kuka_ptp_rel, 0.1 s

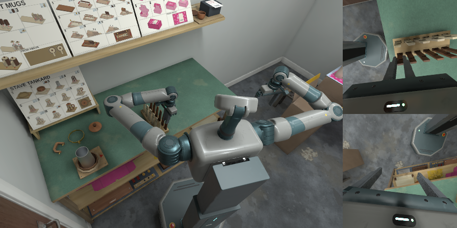R joints 51 89 -24 136 -71 108 -131, 336 -449 296, 0 0 -100, 0 100 0, 128. L joints 82 37 -88 127 85 -97 19, 458 156 127, -3 10 -100, 95 33 1, 21. Torso joints 754. Base. Camera -332 374 1226, 60 -19 -78, -24 -97 6

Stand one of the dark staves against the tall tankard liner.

L: PTP_REL {A1 0.45, A2 0.01, A3 0.32, A4 0.07, A5 0.65, A6 -0.26, A7 0.05}
L: GRIP(0.0)
